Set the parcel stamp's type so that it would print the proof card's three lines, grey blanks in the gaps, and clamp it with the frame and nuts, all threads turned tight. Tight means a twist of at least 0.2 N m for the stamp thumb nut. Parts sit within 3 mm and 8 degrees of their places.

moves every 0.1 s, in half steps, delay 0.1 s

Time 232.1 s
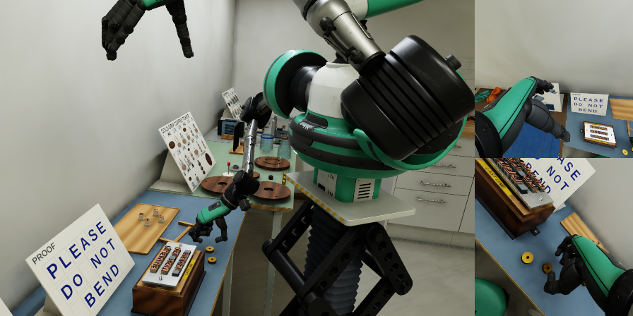C518 R486643489500600500401500486023t516520607i517572607m506544574r490540566l478539559e519554567 L463501396489594533594499533096t515512623i521394624m504394625r487393622l472396602e539507340

R502508501t501501500i500502500
Rm500500501r500500501
R500500500
hold
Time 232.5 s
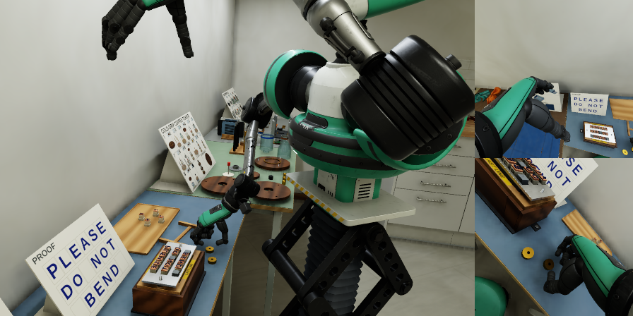C518 R487646490500600500401500486022t517521607i517573607m506543574r490540566l478539560e520555567 L463501396489594533594499533096t515512623i521394624m504394625r487393622l472396602e539507340

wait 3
R500502500
R498506499
R498508499
R498510499
R498510499
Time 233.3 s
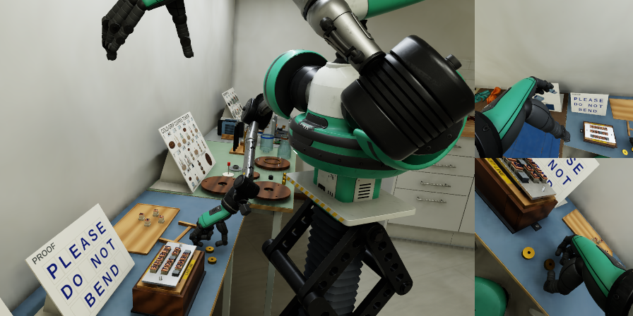C518 R487647490500600500401500486022t517522607i517573607m506543574r490540566l478539560e520556567 L463501396489594533594499533096t515512623i521394624m504394625r487393622l472396602e539507340

R500510500
R500510500
R500510500
R500508500
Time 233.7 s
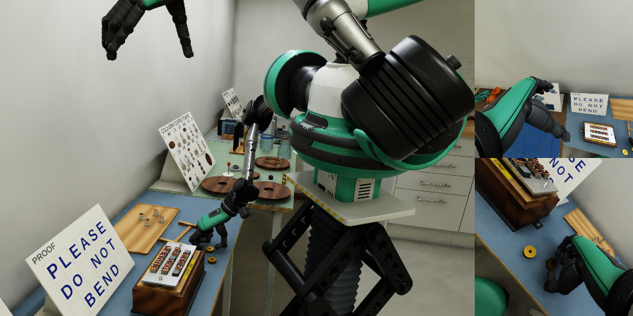C518 R487649489500600500401500486022t517522607i517573607m506543574r490540566l478539560e520557566 L463501396489594533594499533096t515512623i521394624m504394625r487393622l472396602e539507340

R500508500
R500506500
R500500500
hold
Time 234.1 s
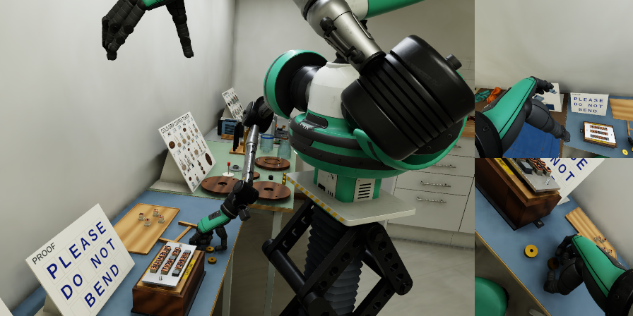C518 R486651489500600500401500486022t517522606i517573607m506543574r490540566l478539560e521558565 L463501396489594533594499533096t515512623i521394624m504394625r487393622l472396602e539507340

hold
Ri500500501
Rt500499500
hold
Rt500501500i500499501
Rt500505500i500495500
hold
R502500501t500504500i500495500
Ri500495500
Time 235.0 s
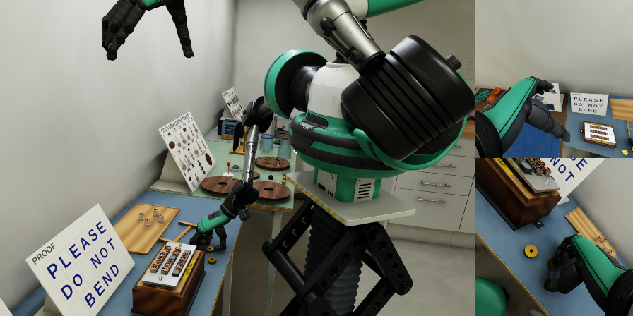C518 R486650489500600500401500486017t517524606i517569607m506543574r490540566l478539560e521558565 L463501396489594533594499533096t515512623i521394624m504394625r487393622l472396602e539507340

Rt500502500
Rt501502500i501495500
Rt501503500i501495500
Rt500501500i500499500
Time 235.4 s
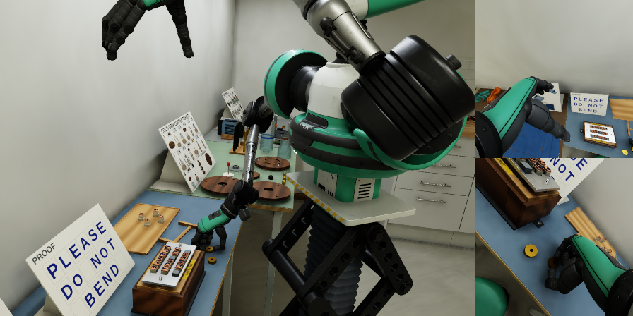C518 R487650490500600500401500486011t517527607i518564608m506543574r490540566l478539560e521558565 L463501396489594533594499533096t515512623i521394624m504394625r487393622l472396602e539507340

Rt500501499i500499499r500500499l501500499
Rt500504498i500497498m500500497r500500497l501500497
Rt500505497i501495497
Rm500500497r500500497l501500497
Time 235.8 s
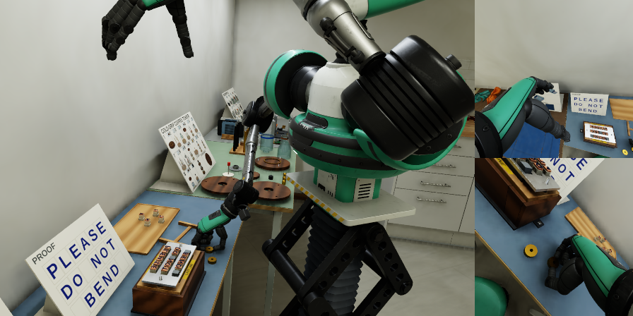C518 R487651490500600500401500486010t517529606i518563607m506543572r490540564l479539558e521558565 L463501396489594533594499533096t515512623i521394624m504394625r487393622l472396602e539507340

R500490500t500505499i501493498m500500497r500500497l501500497
R501478498m500500497r500500497
R498452496501498498500t500505498m500500497r500500497l500500498
R495424491m500500497r500500497l500500498
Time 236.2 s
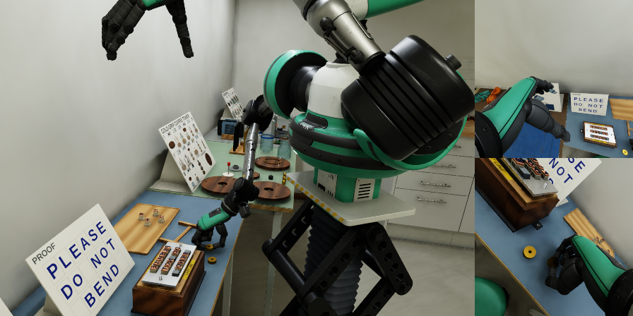C518 R487647489500600501401500486009t517529607i518563608m506543569r490540561l479539555e520557566 L463501396489594533594499533096t515512623i521394624m504394625r487393622l472396602e539507340

R481406472500498500500
R466402447500496500500m500500497r500501498l500501498
R450418425500496500500
R443448408500496500500
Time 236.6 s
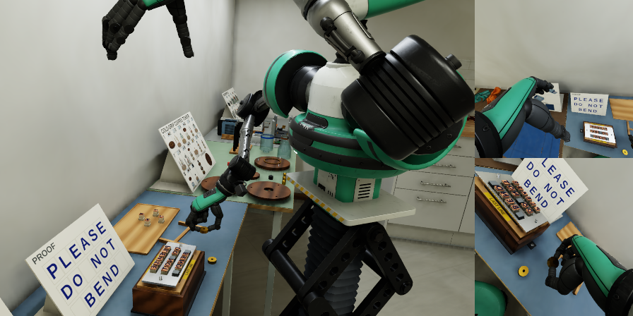C518 R481628481500600501401500484009t517529607i518563608m506544565r490540558l479540553e516552567 L463501396489594533594499533096t515512623i521394624m504394625r487393622l472396602e539507340

R443476411500496500500m500501498r499501499l500501499e469580429
R452494426500496500500
R467502448
R481506469r500502499l500501499
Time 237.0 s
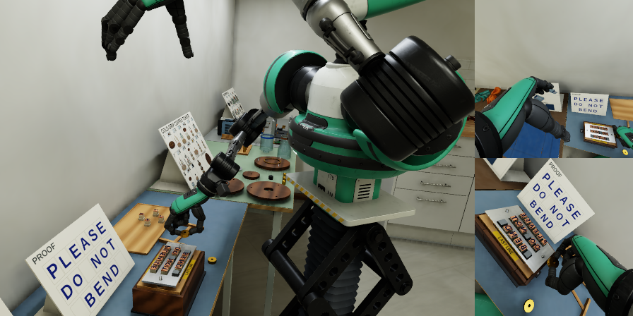C518 R470624464501600501402501481010t517529607i518563608m506544563r490541557l478541552e510567554 L463501396490594533594499534096t515512623i521394624m504394625r487393622l472396602e539507340

R491506485
R497504495
hold
R500500500
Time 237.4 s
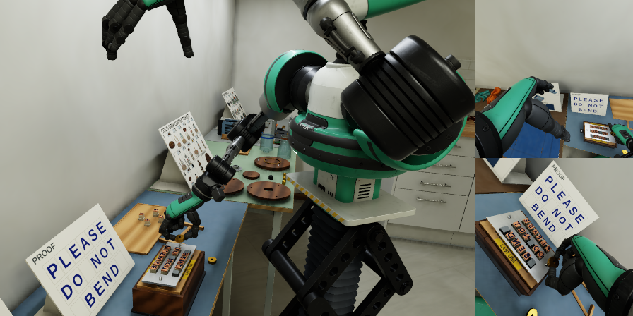C518 R468625461501600501402501481010t517529607i518563608m506545563r490543556l478542551e509571549 L463501396489594533594499533096t515512623i521394624m504394625r487393622l472396602e539507340

hold
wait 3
R501502498497500500500
R505504497494500501500
R505504497495500503500
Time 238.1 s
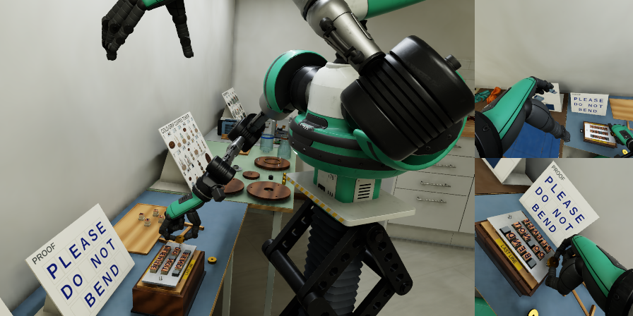C518 R468625460500600500402500481010t517529607i518563608m506545563r490543556l478542551e509571549 L463501396489594533594499533096t515512623i521394624m504394625r487393622l472396602e539507340

R505502497496500502500
R503504500497500500500
R500506500
R500506500
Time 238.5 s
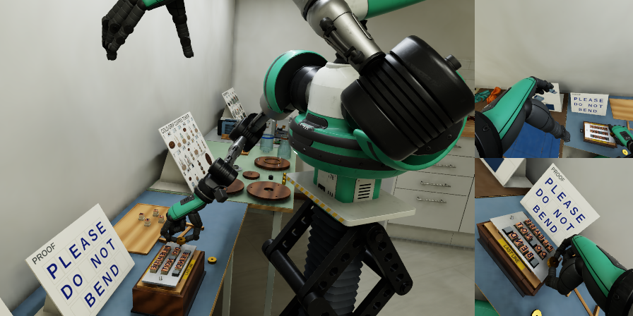C518 R469626460499600497402499481010t517529607i518563608m506545563r490543556l478542551e510571550 L463501396489594533594499533096t515512623i521394624m504394625r487393622l472396602e539507340

R500504500
R500504500
R500506500
R501506498
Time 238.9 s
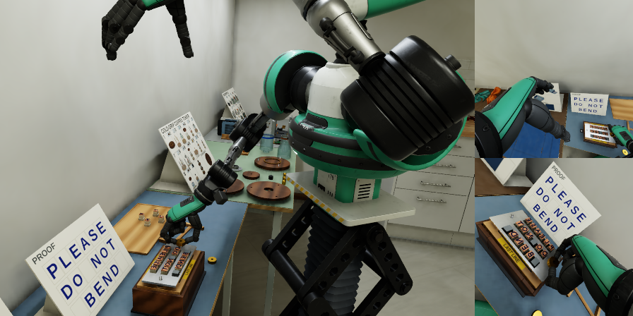C518 R469627460499600497402499481010t517529607i518563608m506545563r490543556l478542551e511571550 L463501396489594533594499533096t515512623i521394624m504394625r487393622l472396602e539507340

R500506500
R500504500
R500500500
hold
hold
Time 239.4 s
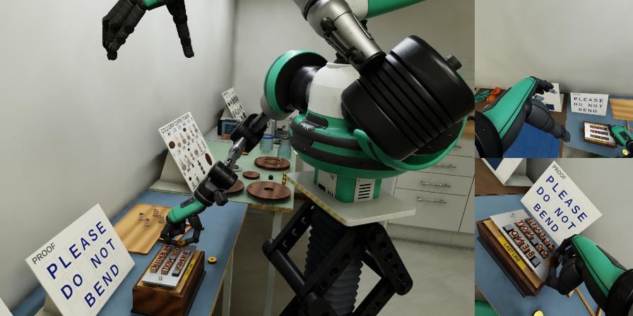C518 R469628460499600497402499481010t517530606i518563608m506545563r490543556l478542551e511571550 L463501396489594533594499533096t515512623i521394624m504394625r487393622l472396602e539507340

hold
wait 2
R500500500500516500500
R500500500500532500500
R500500500500540500500
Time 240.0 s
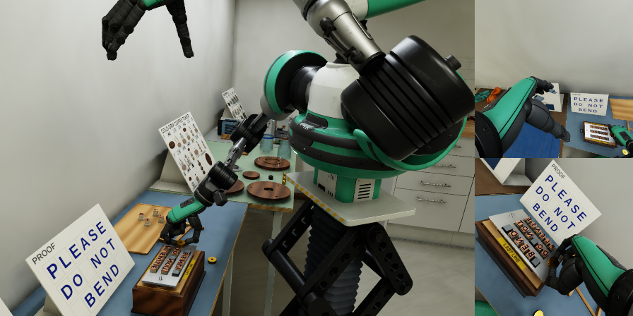C518 R469628460499600497401499486009t517530606i518563608m506545563r490543556l478542551e511573549 L463501396489594533594499533096t515512623i521394624m504394625r487393622l472396602e539507340

R500500500500542500500t501503498i501494497
R500500500502532501500t500501499i500498499
R500502500502520501500t500499500i500501500
R500502500500510500500t500498500
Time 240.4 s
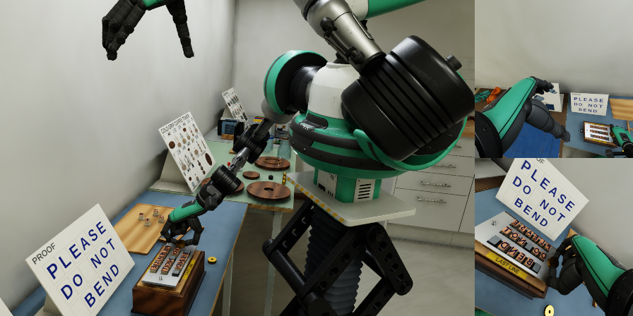C518 R469628460498600497401498513010t517530606i518563608m506545563r490543556l478542551e514579542 L463501396489594533594499533096t515512623i521394624m504394625r487393622l472396602e539507340

R498502499501504498500t500498500i500502500
R499502492504500498500t500497500i500503500
R500502484505500497500t499495501i499504500
R508502483t500497500i500504500m500500502r500499501l500499501
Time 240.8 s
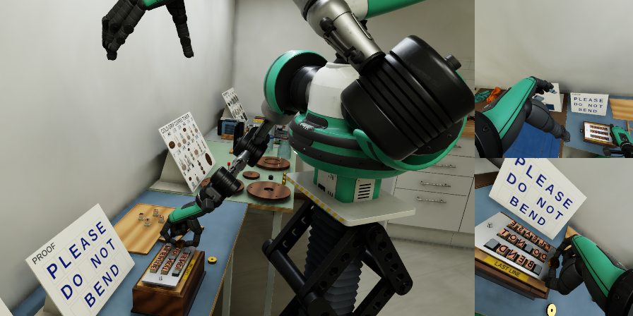C518 R469628459498600499402498518014t517526606i518566608m506545563r490543556l478542551e514582537 L463501396489594533594499533096t515512623i521394624m504394625r487393622l472396602e539507340

R518500487t500499500m500499506r500497503l500500503
R516500502r500498506l500499504
R509500517i500499499m500500506
R506500525m500500504
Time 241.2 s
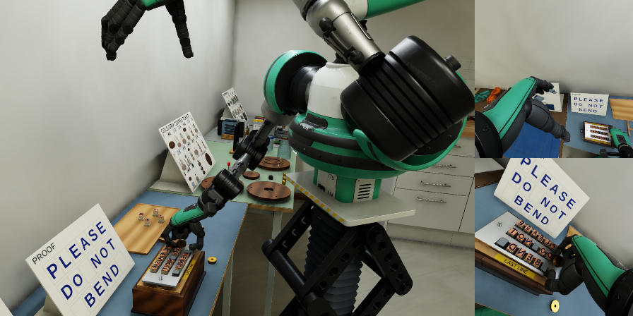C518 R471629457499600500402499518018t516524607i518571609m506543568r490540560l478541554e515582537 L463501396490594533594499533096t515512623i521394624m504394625r487393622l472396602e539507340

R507500523i499497499r500500502l500500501
R508500522
R502500520i500496499l501500501e497486520
R472500513i500497499
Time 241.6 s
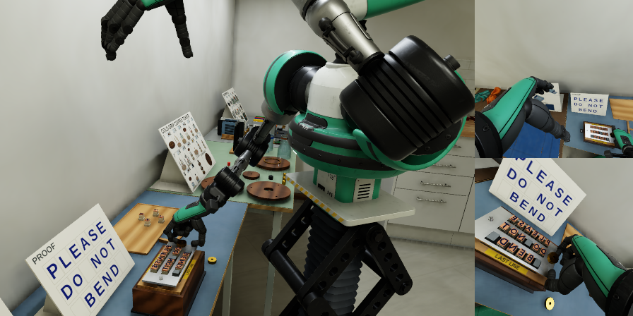C518 R472629462499600500402499518018t516524607i517570608m506543572r490540563l478541555e516581541 L463501396490594533594499533096t515512623i521394624m504394625r487393622l472396602e539507340

R444498506i499500500m500500501r500500501l500500501
R462498493i500501500m500500502r500500502l500500501
R495498478r500500502l500500501
R507498472t503501499
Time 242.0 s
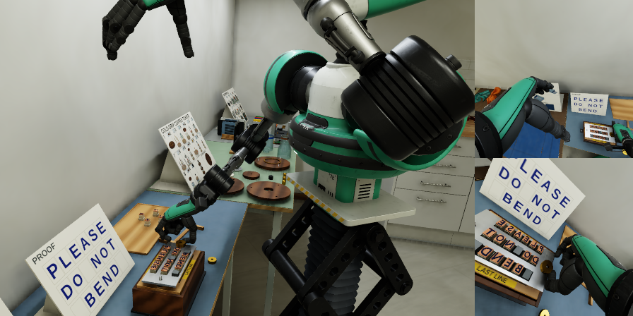C518 R465629463500600501402500518017t514524607i517568608m506543573r490540564l478541557e513579541 L463501396489594533594499533096t515512623i521394624m504394625r487393622l472396602e539507340

R502498471t506501499l500499501
R493498474t508501499
R492498475
R518498484t505503498l501499501
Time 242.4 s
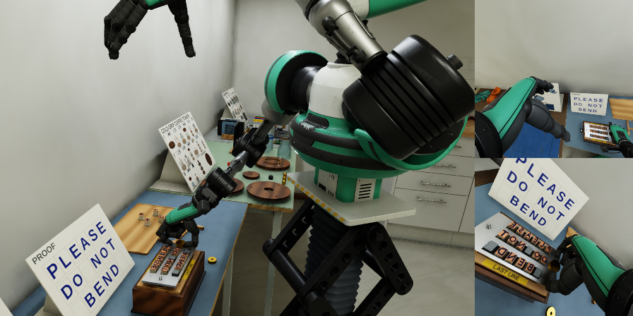C518 R467629458499600500401499517019t516523607i517569607m506543573r490540565l478540558e513581537 L464501396489594533594499533096t515512623i521394624m504394625r487393622l472396602e539507340

R551500494
R538500510t499501500
R508500522t498500501
R500502526t497499501e496484525
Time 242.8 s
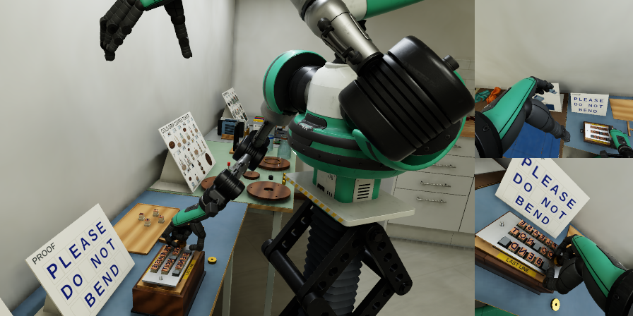C518 R472628457499600500402499518017t520526605i517572608m506543573r490540565l479539559e515583536 L463501396490594533594499533096t515512623i521394624m504394625r487393622l472396602e539507340

R503502525i500496499
R507500523
R502500520i500496499
R472498513i500496499
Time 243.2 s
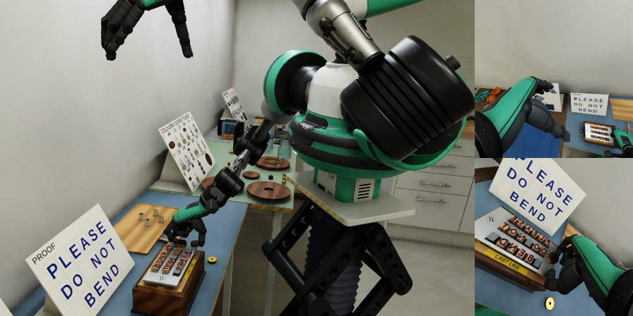C518 R472629462499600500402499518017t517525606i517570608m506543573r490540565l479539559e515580541 L463501396490594533594499533096t515512623i521394624m504394625r487393622l472396602e539507340

R444498506i500499500l500500501
R462500493i500501500
R495498478m500500501r500500501
R504498473
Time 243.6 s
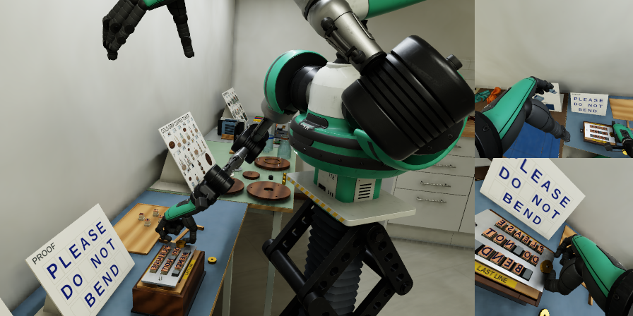C518 R465629463500600501402500518017t515524607i517568607m506543573r490540565l479539559e513579541 L463501396489594533594499533096t515512623i521394624m504394625r487393622l472396602e539507340

R500498472
R494498469t508501500
R494498472
R519500482t507503498
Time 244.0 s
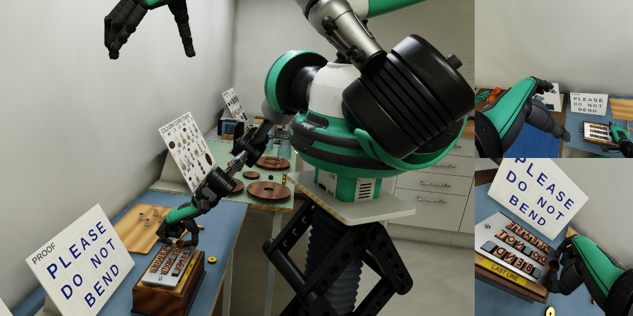C518 R467629459500600500401500517019t514523608i517569607m506543574r490540566l479539560e513581537 L464501397489594533594499533096t515512623i521394624m504394625r487393622l472396602e539507340

R548502495t503503498
R537500509t500501499
R508498522t498500500
R500500526t497499501e496486525
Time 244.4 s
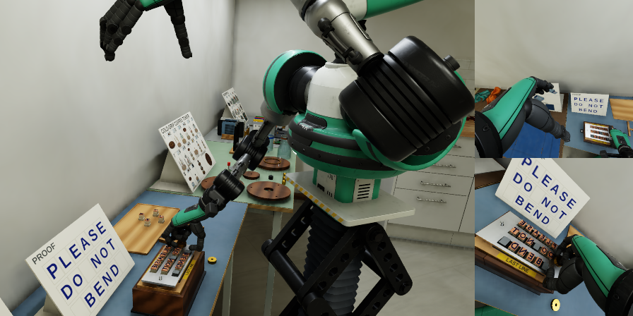C518 R472629457499600500402499518017t520526606i517571608m506543574r490540566l479539560e515583536 L463501396490594533594499533096t515512623i521394624m504394625r487393622l472396602e539507339

R504500524
R504500514i500496500
hold
Ri500496499
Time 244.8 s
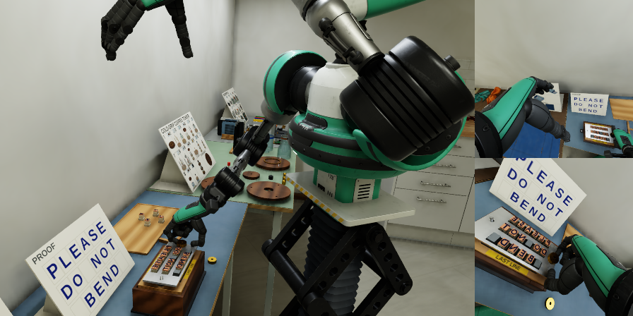C518 R472629461499600500402499518018t517525606i517571608m506543574r490540566l479539560e514580540 L463501396490594533594499533096t515512623i521394624m504394625r487393622l472396602e539507340

hold
Ri500496499
R505500507
R503500515i500496499
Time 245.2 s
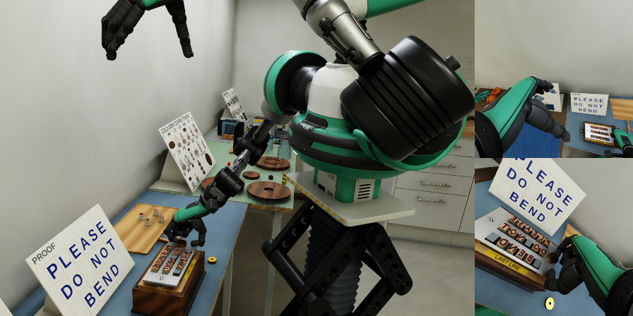C518 R472629461499600500402499518017t517525607i517570608m506543574r490540566l479539560e515580541 L463501396490594533594499533096t515512623i521394624m504394625r487393622l472396602e539507340

R475500516
R447498509
R459498493i500501500
R492498478i500502500
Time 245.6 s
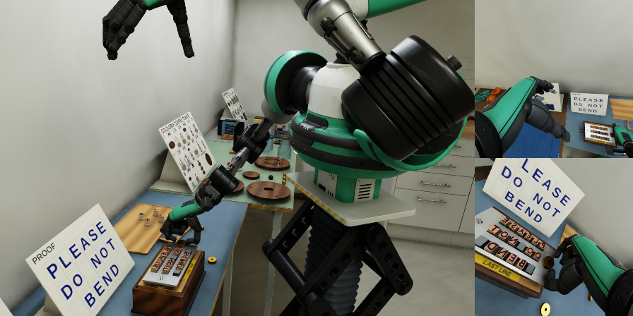C518 R467629464499600500402499518016t517524607i517567607m506543574r490540566l479539560e513579542 L464501396489594533594499533096t515512623i521394624m504394625r487393622l472396602e539507340

R504498473
R500498472
R492498471t507501499
R490500474t508502499
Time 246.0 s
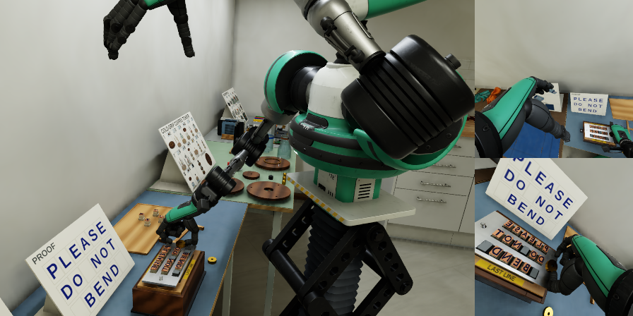C518 R467629459500600500401500517018t513523607i517569607m506543574r490540566l479539560e513581537 L464501397489594533594499533096t515512623i521394624m504394625r487393622l472396602e539507340

R515500484t506503498
R549500493t502503498
R541500507t500501499e511498512
R509500520t498500500
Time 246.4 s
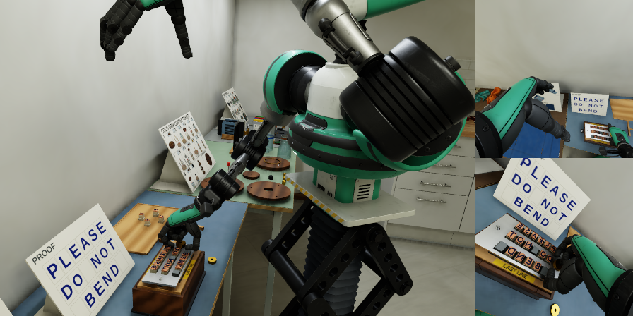C518 R471629456499600500402499518016t520526606i517569607m506543574r490540566l479539560e514583536 L463501396490594533594499534096t515512623i521394624m504394625r487393622l472396602e539507340

R500502526
R503502525t498499501
R507500523i500496499
R504500521
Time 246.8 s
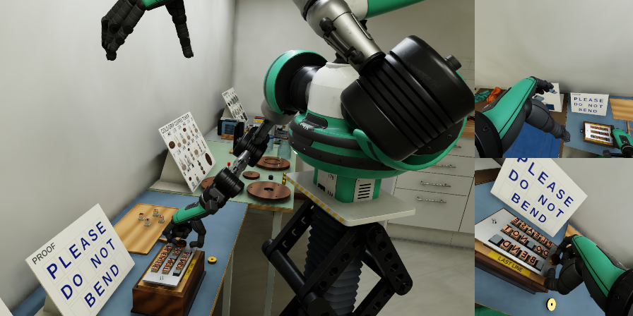C518 R472629460499600500402499518017t518526606i517571608m506543574r490540566l479539560e514581540 L463501396490594533594499533096t515512623i521394624m504394625r487393622l472396602e539507340

R475500516i500496499
R445498508i500499500
R459498493i500501500
R492498478
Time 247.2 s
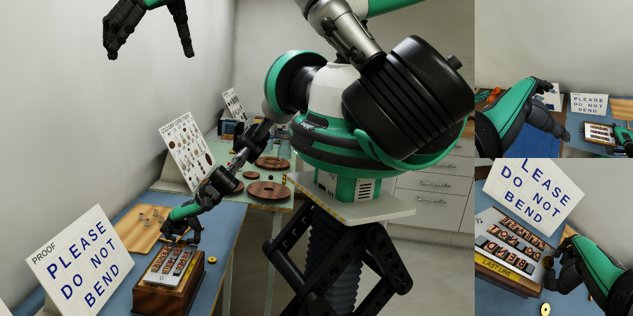C518 R467629464499600500402499518016t517524606i517567607m506543574r490540566l479539560e513579542 L464501396489594533594499533096t515512623i521394624m504394625r487393622l472396602e539507340

R504498473
R500498472
R494498469t507500500
R491498473t509501499
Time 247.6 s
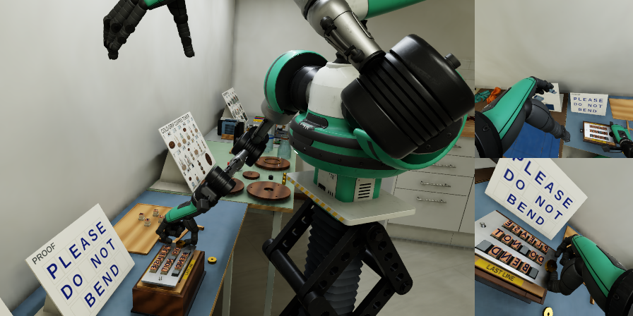C518 R467629460500600500401500517018t512523607i517569607m506543574r490540566l479539560e513581537 L464501397489594533594499533096t515512623i521394624m504394625r487393622l472396602e539507340

R515498481t508503498e498506486
R547502492e510506500
R539500508t500501500
R511500522t498500500
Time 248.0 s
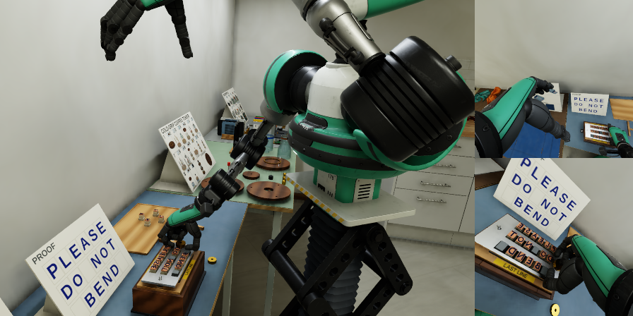C518 R470629456499600500402499518016t520525606i517569607m506543574r490540566l479539560e513582536 L463501396490594533594499534096t515512623i521394624m504394625r487393622l472396602e539507339

R499500527t497499501
R503500525
R508500522i500496500
R505500519t499500500
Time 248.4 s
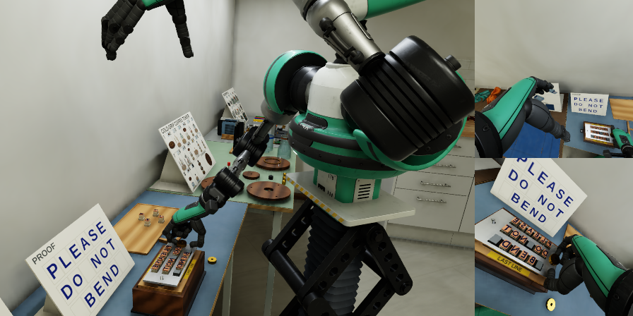C518 R472628460499600500402499518018t518525606i517571608m506543574r490540566l479539560e514580540 L463501396489594533594499533096t515512623i521394624m504394625r487393622l472396602e539507340

R475500516
R443498508
R459498493i500501500
R492498478
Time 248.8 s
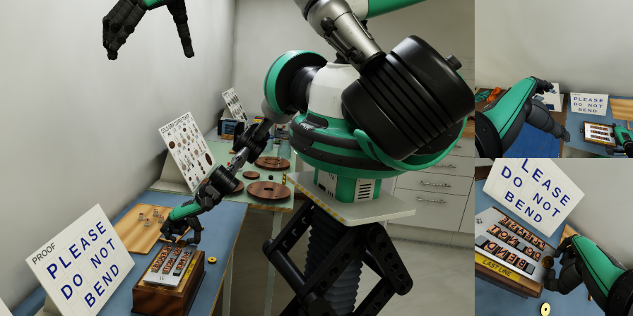C518 R467629464499600500402499518017t517524607i517568608m506543574r490540566l479539560e513579542 L464501396489594533594499533096t515512623i521394624m504394625r487393622l472396602e539507340

R504498473
R500498472t506501500
R494498472t508501500
R492498475t508502499
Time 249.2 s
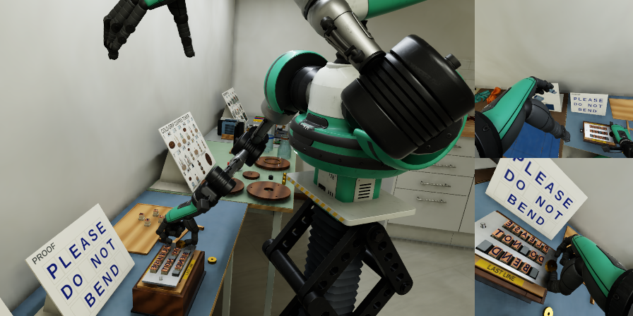C518 R467629460500600500401500517018t512523607i517569608m506543574r490540566l479539560e513581539 L464501397489594533594499533096t515512623i521394624m504394625r487393622l472396602e539507340

R515500481t506504498
R547502492e511506499
R541500507t500501500
R511500522t499500500
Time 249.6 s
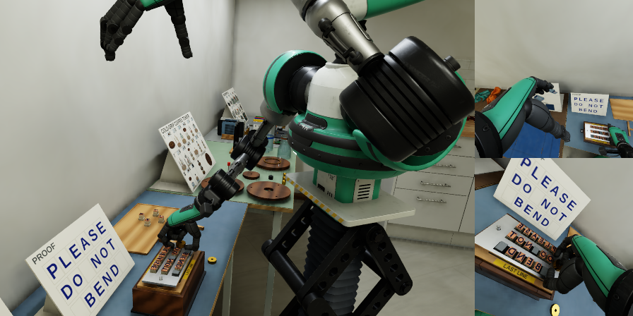C518 R470629456499600500402499518015t520526606i517569608m506543574r490540566l479539560e513582536 L463501396490594533594499534096t515512623i521394624m504394625r487393622l472396602e539507340

R499500527t497499500
R503500525
Ri500496498
R503500505
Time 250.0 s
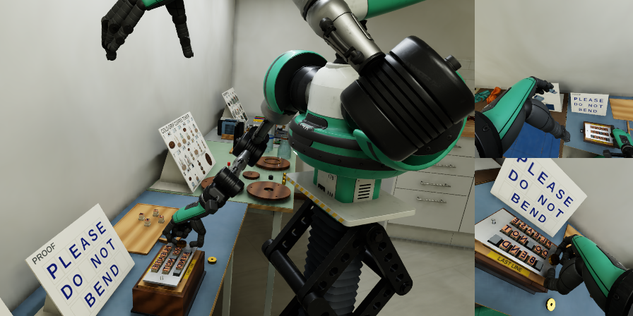C518 R472628460499600500402499518017t518526606i517571609m506543574r490540566l479539560e514580540 L463501396490594533594499533096t515512623i521394624m504394625r487393622l472396602e539507340

Ri500496498
Ri500496499
R502500501i500496499
R505500507
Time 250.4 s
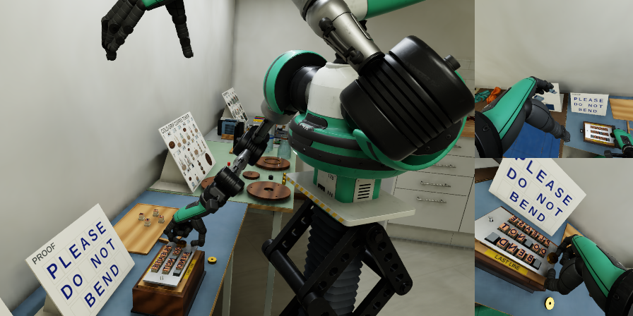C518 R472629461499600500402499518017t517525606i517570608m506543574r490540566l479539560e514580541 L463501396490594533594499533096t515512623i521394624m504394625r487393622l472396602e539507340

R504500514i500496499
R478498515
R446498510
R457498494i500501500
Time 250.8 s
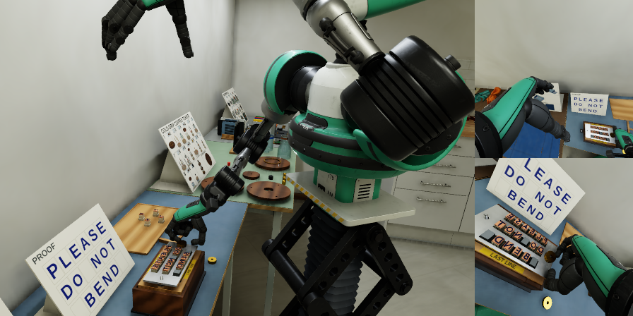C518 R470629463499600500402499518015t517525606i517567607m506543574r490540566l479539560e514579542 L463501396489594533594499533096t515512623i521394624m504394625r487393622l472396602e539507340

R489498478i500502500
R505498471t503500500
R501498470t506500501i500501501
R498498468t509499501
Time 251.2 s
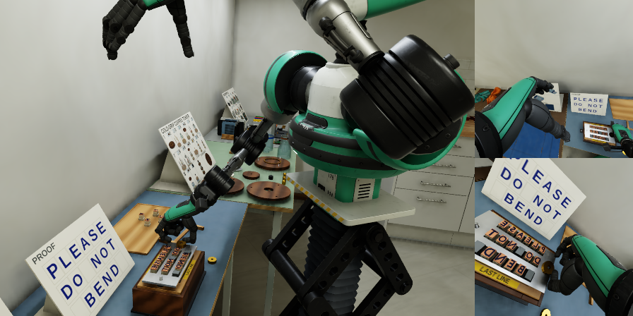C518 R466629462499600501402499518015t509526605i517568607m506543574r490540566l479539560e512580539 L463501397489594533594499533096t515512623i521394624m504394625r487393622l472396602e539507340

R497498465t511499501
R522500466t516499501e499510479
R551500469t520499501
R537502489t516500499
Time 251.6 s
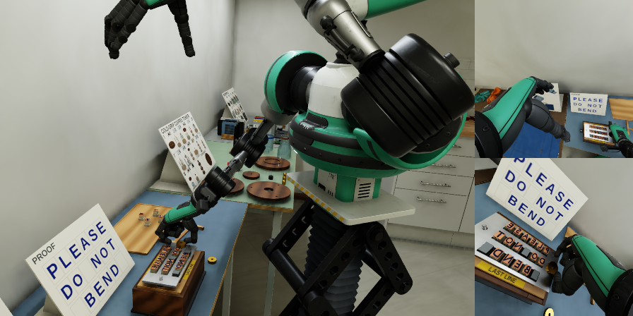C518 R468628459500600500401500517017t510524607i517569608m506543574r490540566l479539560e512581537 L464501398489594532594499533096t515512623i521394624m504394625r487393622l472396602e539507340

R510502516t501500499
R500502528t497500500i500497499
R503500528t494500500
R508500525i500497498
